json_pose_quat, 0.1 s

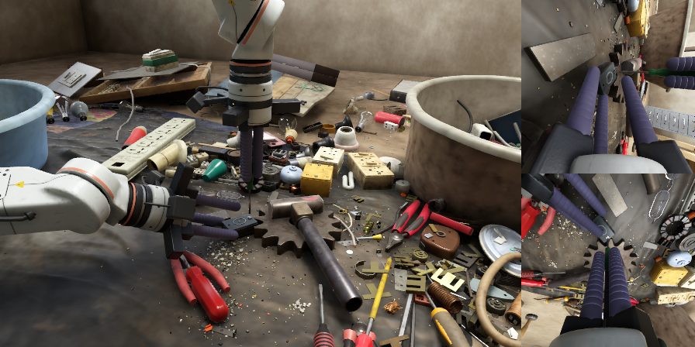R 731 -103 116, 0 0 -100, 51 86 0, 10. L 697 -77 32, 70 -55 -44, 35 -27 90, 40. Camera 186 -320 388, 85 31 -42, 35 -94 2
{"right": {"position": [0.731, -0.103, 0.116], "rotation": [0.000, 0.264, 0.965, 0.001], "gripper": 0.010}, "left": {"position": [0.697, -0.077, 0.032], "rotation": [0.475, 0.763, 0.373, 0.229], "gripper": 0.040}}

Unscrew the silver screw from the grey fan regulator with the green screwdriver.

{"right": {"position": [0.731, -0.104, 0.109], "rotation": [0.000, 0.259, 0.966, 0.001], "gripper": 0.000}, "left": {"position": [0.697, -0.077, 0.027], "rotation": [0.473, 0.765, 0.372, 0.230], "gripper": 0.028}}
